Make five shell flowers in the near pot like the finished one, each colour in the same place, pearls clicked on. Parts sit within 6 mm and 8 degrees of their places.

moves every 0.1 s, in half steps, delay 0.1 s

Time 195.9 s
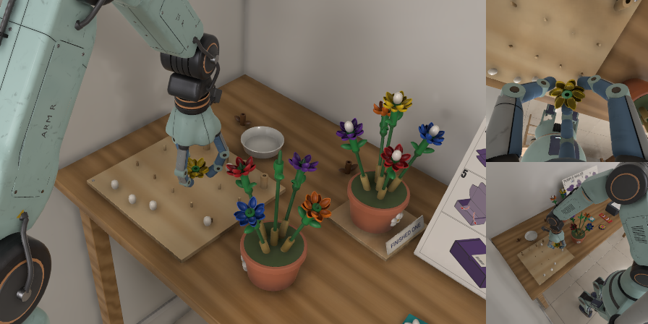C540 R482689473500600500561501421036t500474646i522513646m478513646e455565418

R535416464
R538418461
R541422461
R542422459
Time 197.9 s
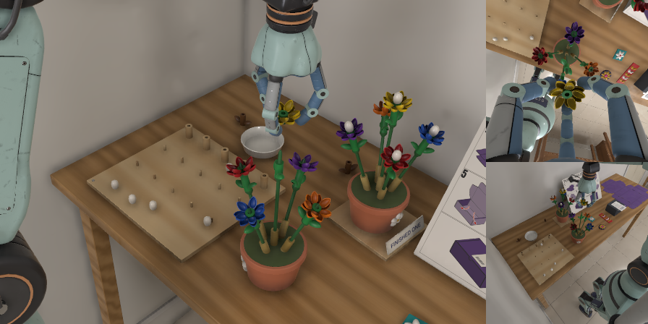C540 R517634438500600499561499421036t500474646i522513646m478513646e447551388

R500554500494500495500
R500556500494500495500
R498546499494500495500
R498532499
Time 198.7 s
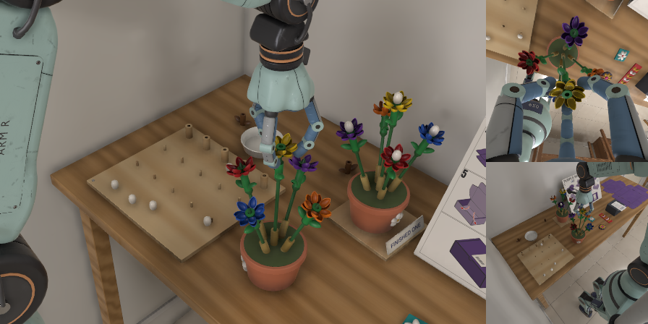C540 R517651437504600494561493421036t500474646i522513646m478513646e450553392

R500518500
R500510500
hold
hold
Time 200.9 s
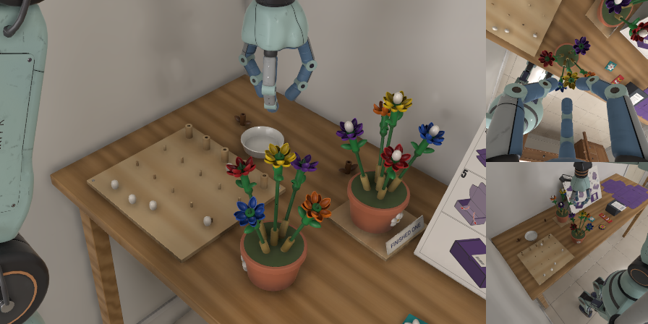C540 R514631447504600496577494437030t500477646i520511646m480512646e448552391

R491572547501464503500t500501500i499499500m501499500
R491574543503464504500t500503499i496498499m504497499
R492574541502464501500t500498501i502501501m498501501
R490576540502462501500t500503499i496498499m504498499
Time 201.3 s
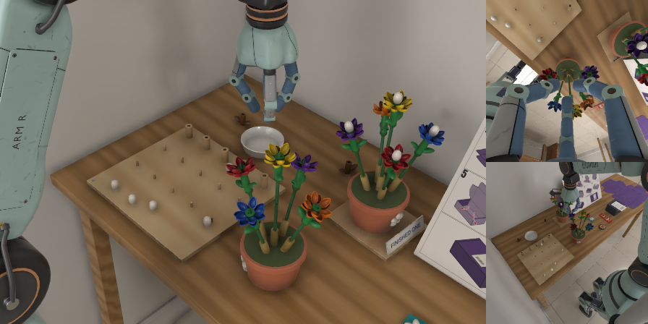C540 R512646458503600496592496460022t500480645i516509645m483510645e453555399

R487576538502462501500t500498502i503502502m498502502
R484576535501464503500t500498501
R482576531501464503500
R477578526502464501500
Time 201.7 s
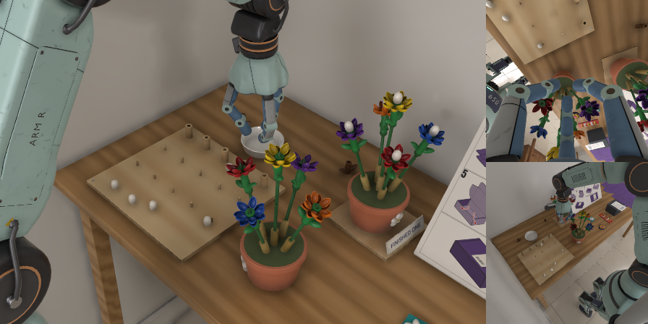C540 R509663466503600497599497487024t500479646i517510646m483510646e458560407

R472578519502462501500m499500500
R463576510502462501500
R457574500501464503500
R452566488501464503500
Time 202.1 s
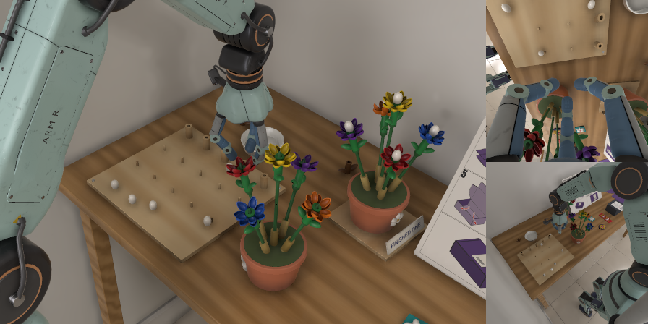C540 R503680471502600499599498516026t500478646i518511647m482511646e460565414

R448560479501464503500
R445566476502466501500
R451568477502470501500
R468562483501480503500
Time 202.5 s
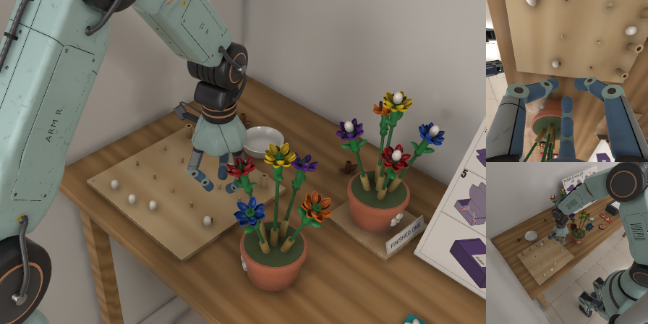C540 R490697467501600500590499544026t500478646i518511647m482511646e460567418

R482550491
R493528496500498500500
hold
R500500500
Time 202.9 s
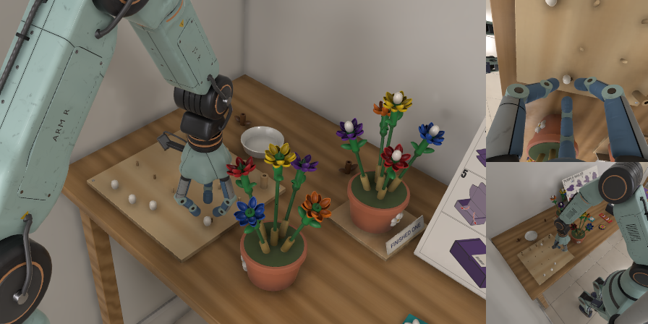C540 R487705465500600500587500550026t500478646i518511647m482511646e461570421

hold
R500504500
R500518500
R501532498t500504500i495497500m504498500
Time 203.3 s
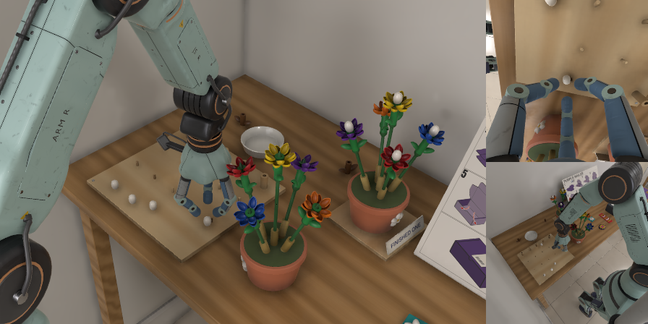C540 R487706465500600500587500550026t500478646i518511647m482511646e462571422

R501534498
R500526500t500504500i495497500m504498500
R500514500t500504500i495497499m504497500
R500504500t500504500i495497500m504497500
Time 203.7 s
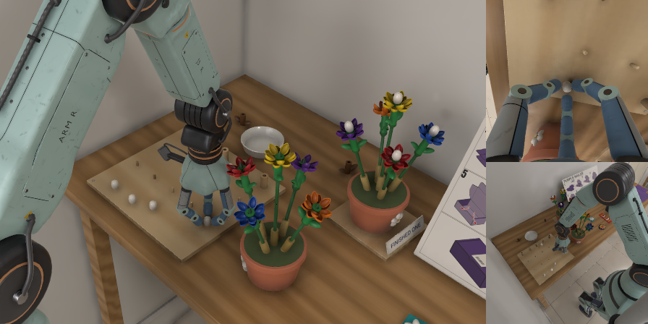C540 R487712465500600500587500550017t500483646i513508647m485509647e464574425

Rt500504500i495497500m504497500
Rt500504500i496497500m505498500
Rt500502499i497498498m503498498
Rt500505497i493496495m507496495
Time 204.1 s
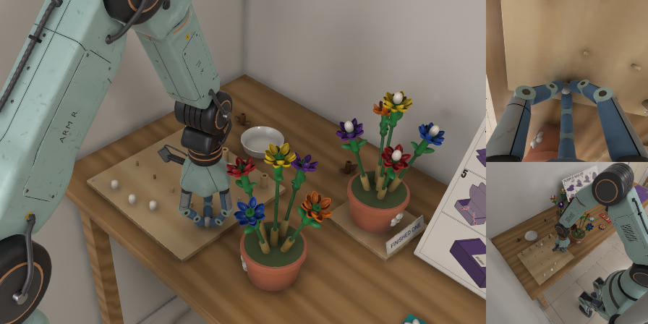C540 R487712465500600500587500550010t500486647i510506648m488507647e464574425

Ri492496495
Rt500503498i495498497m504498497
R502496501
R504476502
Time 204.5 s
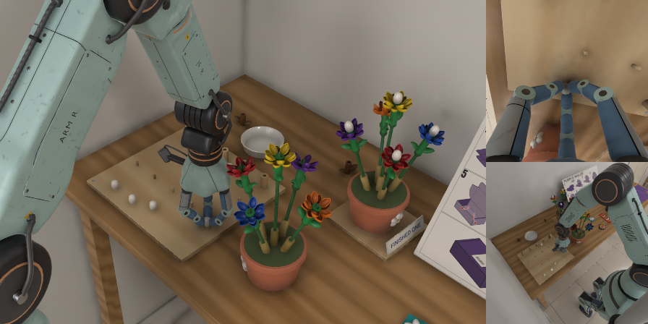C540 R487713465500600500587500550009t500486646i510505646m489506646e464574425

R510454503m504497499
R527432509501500503500
R545422517502500505500
R561420521503500506500
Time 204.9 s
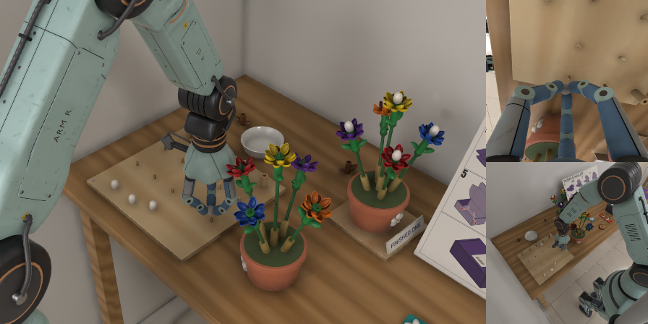C540 R491701466499600501587500550010t500486646i509505646m488506647e462569419

R568418522505500507500
R564416511507500508500m505497497
R556412496505500507500
R547406479505500507500i496498498m505498497
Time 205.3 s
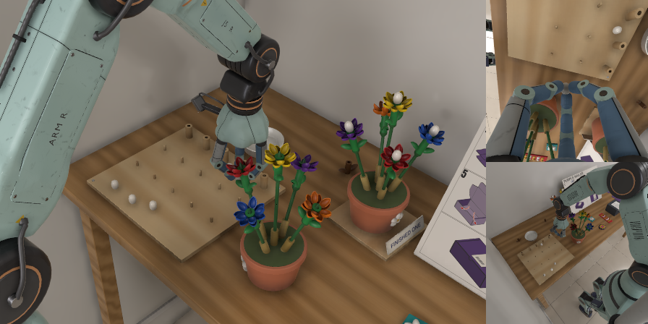C540 R503685470494600504587503550009t500486646i509505646m488506647e464566414

R538406470506500505500i495497498
R533406463505500507500t500504498i495497497m506497497
R527408458505500507500t500505498i494496496m506496497
R523410456505500507500
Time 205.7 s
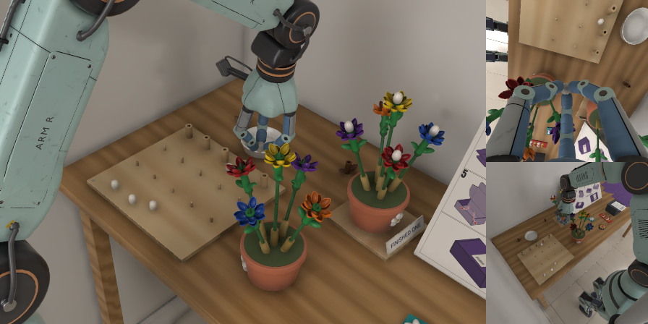C540 R512664464489599509586505550009t500486646i510505646m489506646e462561405

R521410452505500507500i494497497
R520410449505500507500
R520412445504500509500
R522416437504500509500
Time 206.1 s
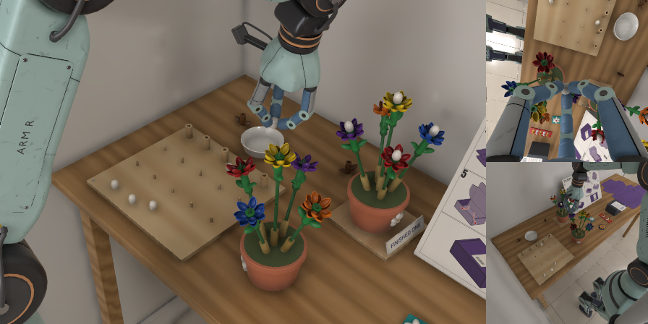C540 R516644453484598514586507550009t500486646i509505646m489506646e458556396

R527432431505500507500
R537460425505500507500
R545498422504500509500
R547542432504500509500
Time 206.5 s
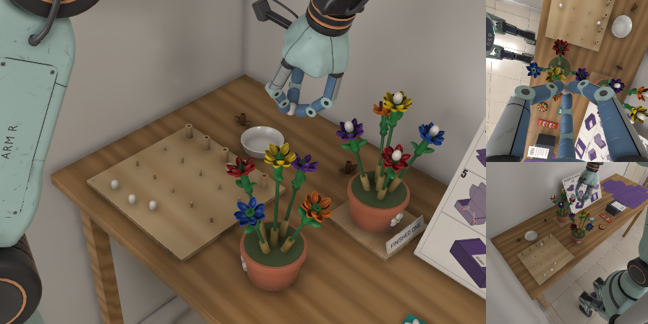C540 R523630437477596519586510551009t500486646i509505646m489506646e459555390

R545572444505498507500t500504499i495497498m505497498
R537588459503500506500t500503499i496498498m504498498
R533592468503500504500
R525576479m504497498
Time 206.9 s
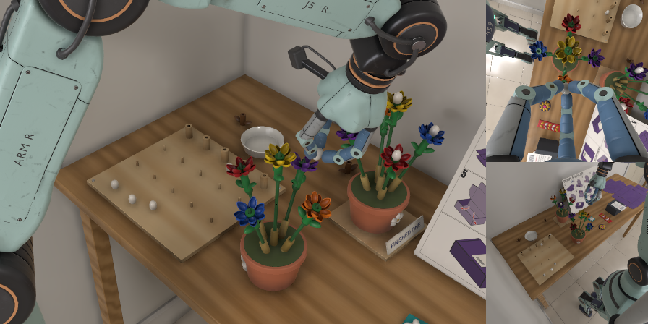C540 R531643426472593522585513551009t500486646i510505646m489506646e467559390

R515552488500500500500t500504498i495497497m505496497
R506528492i496497498m504497498
Rt500503499i496498498
hold
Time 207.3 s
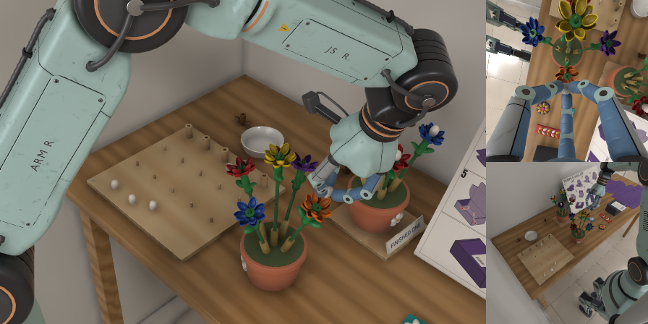C540 R535655423471593523584514552009t500486646i510505646m488506646e474562390

hold
R497514505
R494526511502500501500
R494526511
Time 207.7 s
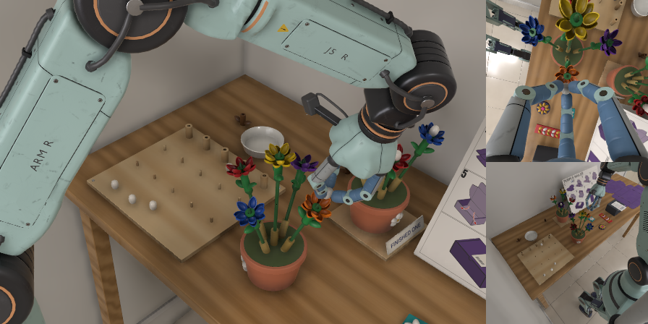C540 R535656423471593523585514552010t500486646i510505646m488506646e474563390

R495520506
R495514504
R496510503
R496510503
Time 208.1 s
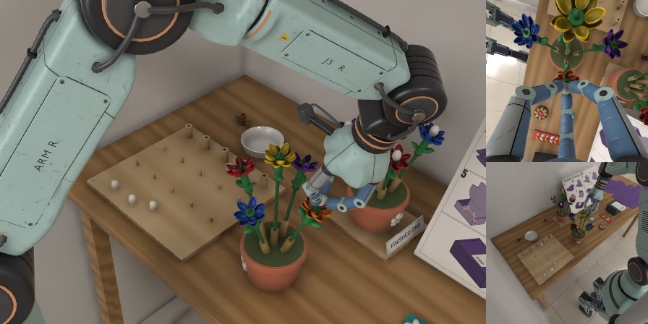C540 R533661425471593524585514552010t500486646i510505646m488506646e475563391

R496512503
R498508504
hold
R500500500
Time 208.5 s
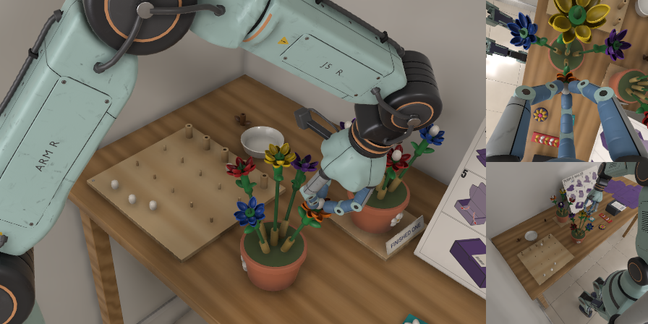C540 R533663425471593524584513552010t500486646i510505646m488506646e476564392

hold
R500502500t500505497i495497497m506497497
R496510503t500508496i491494495m510494495
R494518503t500509495i490494494m511493494
R493522505i489493494m511493494
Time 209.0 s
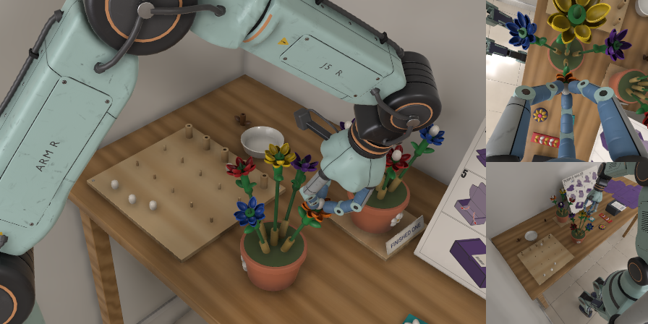C540 R533664425471593524585513552009t500487646i509505646m489506646e476564392

R489528508t500510496i488493493m512492493
R489528508t500510495i485492491m515492491
Rt500511495i485491491
R492526507
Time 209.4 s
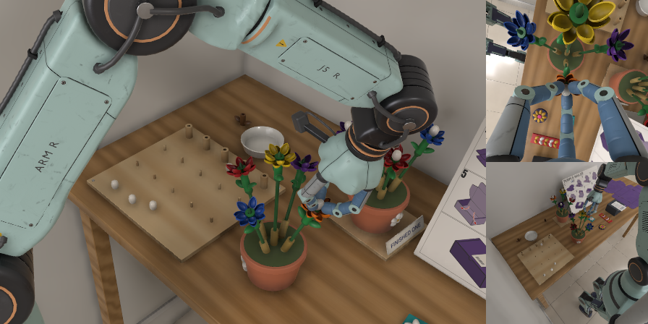C540 R532665425472593524585513552007t500487645i509505645m490506645e476564392

R492524507m515491492
R496512503
R502498501
R505488498
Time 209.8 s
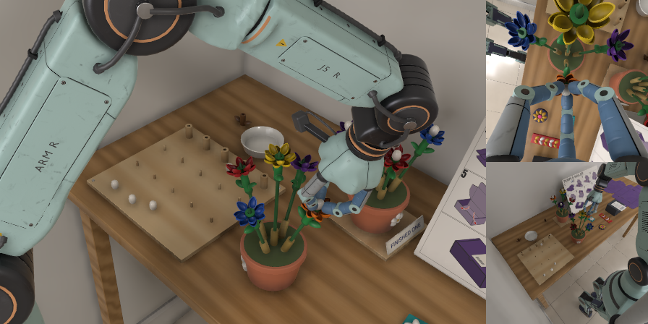C540 R532664425471593524585513552008t500487645i509505645m489506645e475564392

R505482496
Rt500508497i489494494m510494495
hold
Rm511494494
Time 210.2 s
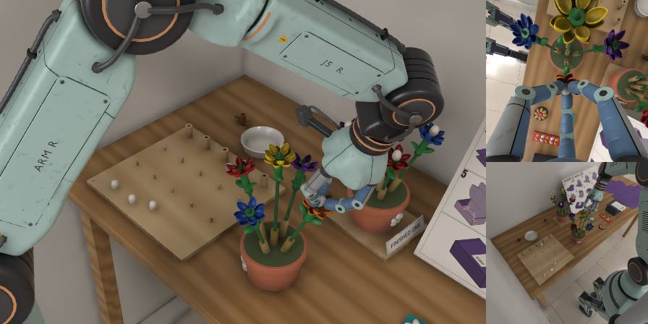C540 R533662425471593524584513552008t500487646i509505646m489506646e475563391

hold
hold
R499506502
R496512503t500506497i491495495m508495495
R496510503t500502499i497498499m503498499
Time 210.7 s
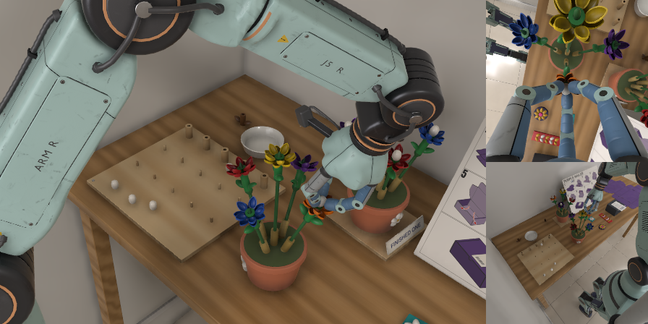C540 R533662425471593524584513552008t500487646i509505646m489507646e475564391

Rt500499500i501501500m499501500
R500502500t500497500i503502500m497502500
Rt500497500
hold
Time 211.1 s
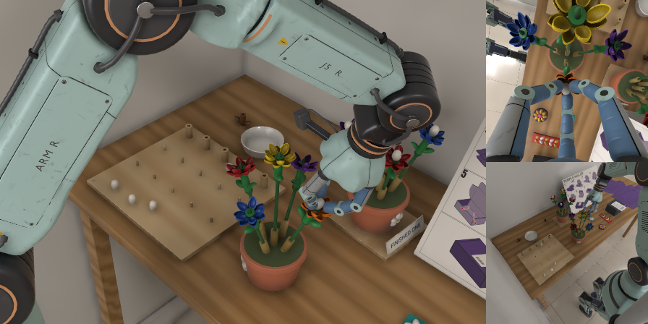C540 R533664425471593524585513552012t500485646i511506647m488508646e476564392

hold
hold
R505484496t500497500i503501500m497502500
R510466494t500493500i508504500m494503500
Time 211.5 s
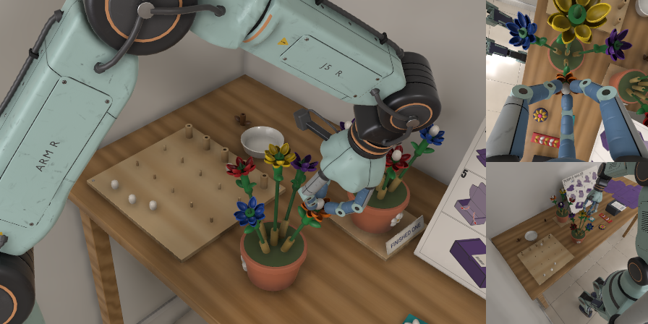C540 R533663425471593524585513552015t500483646i512507646m487508646e476564392

R517444498498498499500t500496500i506504500
R522434509499494497500m497501501
R519452542500486496500
R509482573499480493500
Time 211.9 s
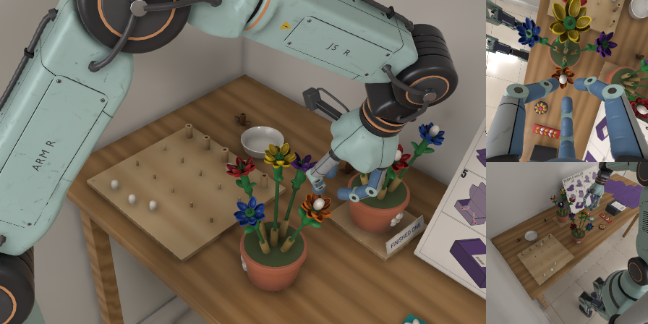C540 R536653425471593523584513553027t500478646i518511646m481511646e474563391

R496508590498476490500
R481522596498474490500
R467528593499474488500
R458530589499472488500
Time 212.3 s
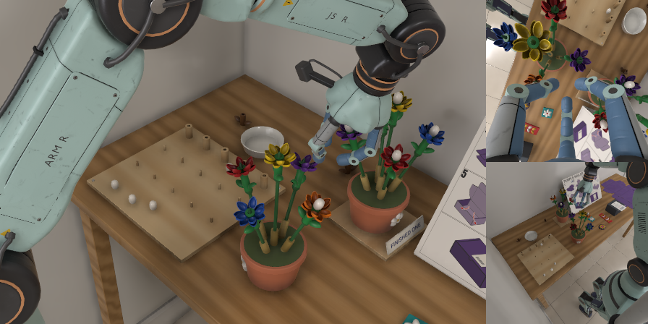C540 R535653446474595516572508569027t500478646i519511646m481511647e475566401

R451530589499472488500
R447528588498472490500
R444528586500472491500
R442528585501472489500
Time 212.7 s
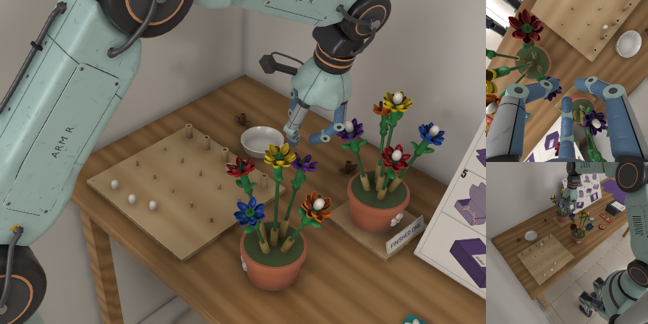C540 R526659462479597510558505581027t500478646i519511646m481511647e472568407

R444530581499474488500
R442532580499472488500
R444538577498472490500
R446546573500474491500
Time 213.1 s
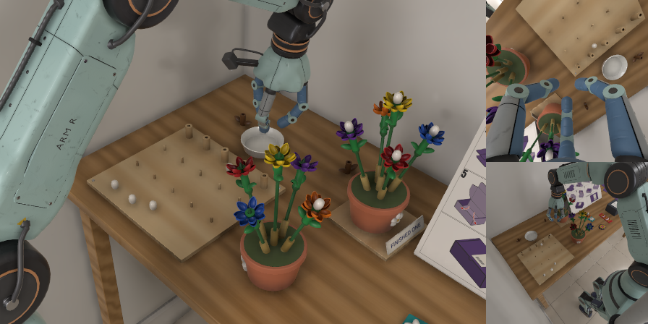C540 R513666481485599505540501592027t500478646i519511646m481511647e468570417

R449556571501474489500
R452566565499472488500
R461576554498472490500
R467586546498472490500
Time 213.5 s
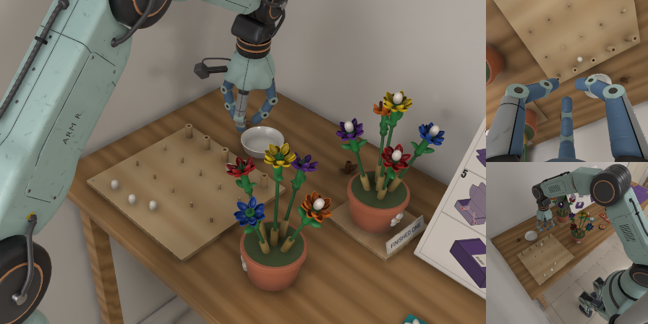C540 R501680497493600501518500598027t500478646i519511646m481511647e465579430

R475592534500476491500
R483592523502482492500
R490576511501488494500
R495554504
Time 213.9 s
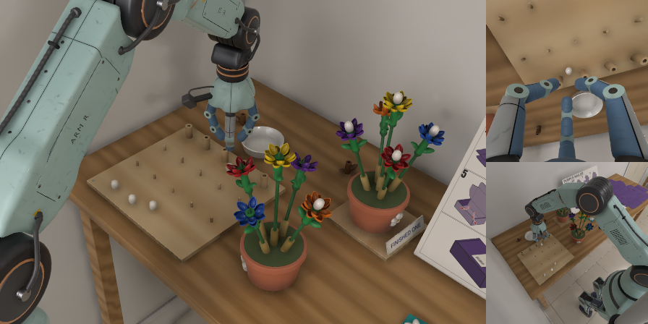C540 R496700504499600500501500600027t500478646i519511646m481511647e465589439

R499528502
hold
hold
hold
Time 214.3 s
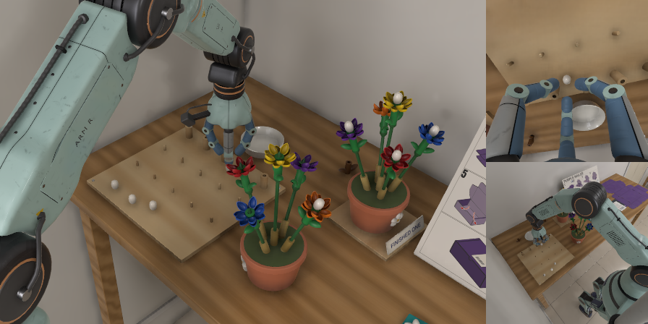C540 R496705504500600500500500600027t500478646i519511646m481511647e465591440

hold
R500518500
R500534500t500504501i496498501m505497500
R502534501
R500526500t500505500i496497500m505497500
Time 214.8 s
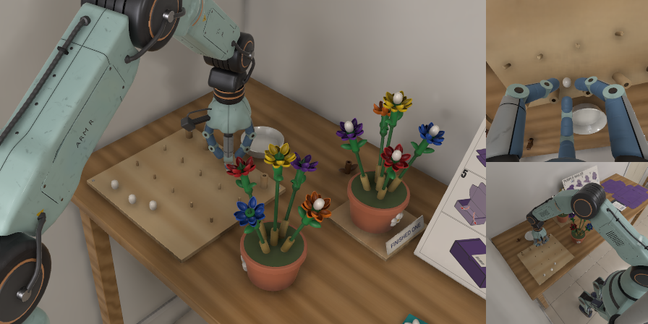C540 R496709504500600500500500600026t500479646i518511647m482510647e466593441

R500514500t500506500i495497500m505497500
Rt500506500i495497500m505497500
Rt500505500i495497500m505497500
Rt500506499i494497499m506497499
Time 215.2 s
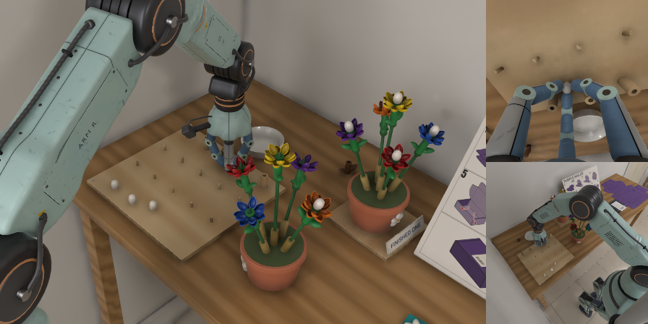C540 R496712504500600500500500600012t500486647i513507647m488507647e466595442

Rt500503498i495497497m505497497
Rt500506496i492495494m508495494
Ri492495495
Rt500506497m508496496
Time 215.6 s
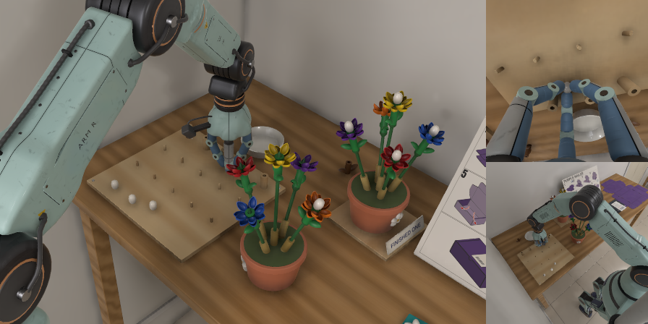C540 R496712504500600500500500600008t500488646i511506647m490506647e466595442

R500496500m507496496
R501476498
R500450496
R500420487504500497500
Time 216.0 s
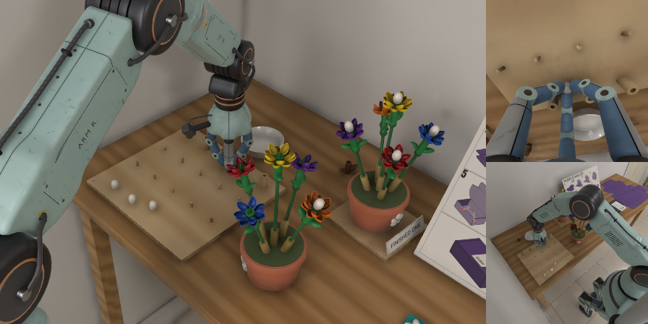C540 R496709504500600500500500600008t500488646i511506647m490506647e465591440

R499406472506500497500
R501400455507500495500
R501404442508500493500
R502416431508500493500
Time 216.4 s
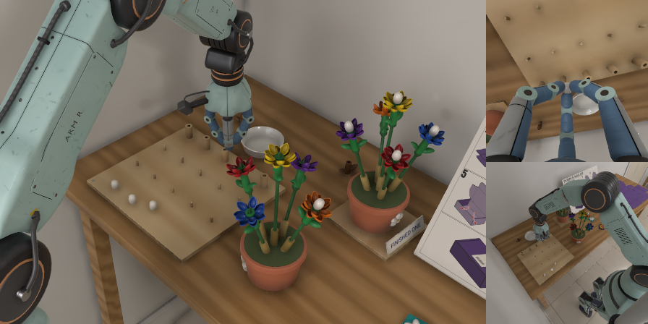C540 R497689497504600505500495600008t500488646i511506647m490506647e460574427

R502422422507500495500
R503430416507500495500
R505436408510500494500
R503444404508500493500
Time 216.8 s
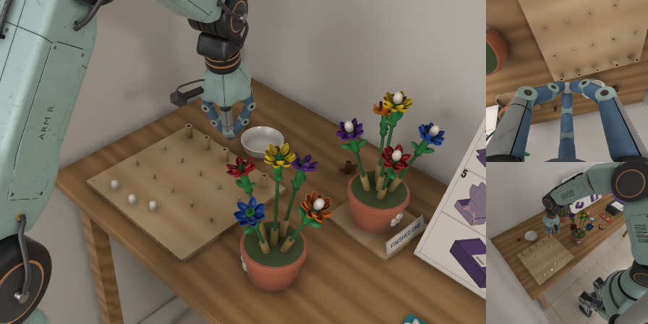C540 R497673482508599512500488599008t500488646i511506647m490506647e455562412

R502450402508500493500
R504454403508500493500
R505456396508500493500
R505460396507500495500
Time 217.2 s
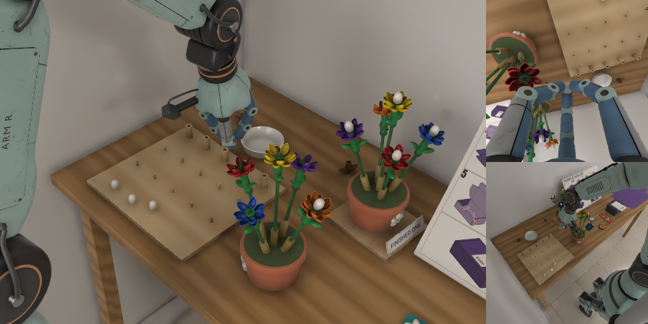C540 R498662461513597520499480598008t500488646i511506647m490506647e445551392

R505464396507500495500
R507466395508500493500
R508470394506500492500
R511482397505500494500
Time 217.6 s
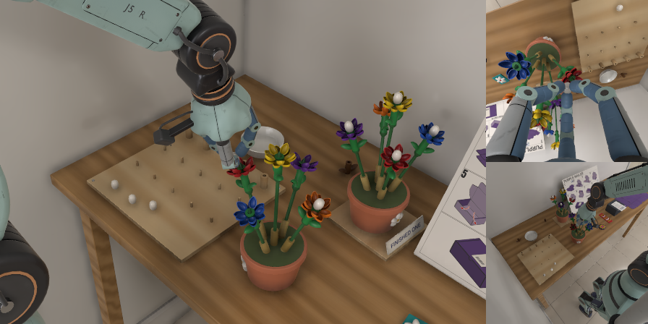C540 R500652436519594528497472596008t500488646i511506647m490506647e425547373

R514496408505500496500
R517516437
R515530472
R511524492
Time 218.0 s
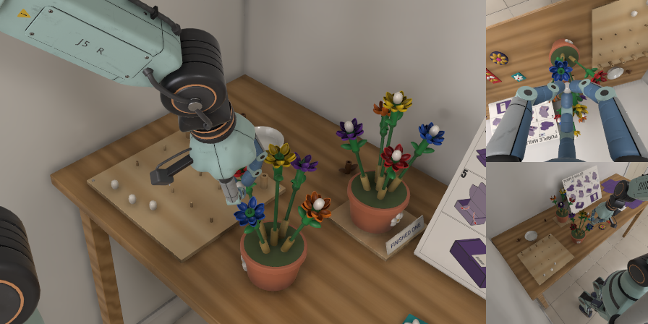C540 R502652420521593531496469595008t500488646i511506647m490506647e419548374

hold
hold
hold
R504512505
